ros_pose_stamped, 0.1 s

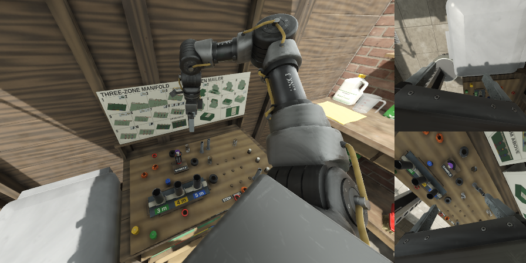R 520 -379 328, 0 0 -100, 73 -68 0, 110. L 441 352 346, 0 0 -100, 80 -60 0, 110. Base. Camera 115 -56 693, 58 -51 -64, -66 -75 0
right_pose: {position: {x: 0.5204, y: -0.3792, z: 0.3277}, orientation: {x: 0.917, y: 0.398, z: 0.000, w: 0.001}}
right_gripper: {position: 0.1100}
left_pose: {position: {x: 0.4407, y: 0.3523, z: 0.3463}, orientation: {x: 0.895, y: 0.447, z: 0.000, w: 0.002}}
left_gripper: {position: 0.1100}
base: {forward: 0.0000, left: 0.0000, turn_left: 0.000}

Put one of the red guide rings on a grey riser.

right_pose: {position: {x: 0.5251, y: -0.3747, z: 0.3245}, orientation: {x: 0.931, y: 0.365, z: 0.012, w: -0.005}}
right_gripper: {position: 0.0700}
left_pose: {position: {x: 0.4408, y: 0.3524, z: 0.3462}, orientation: {x: 0.895, y: 0.447, z: 0.000, w: 0.002}}
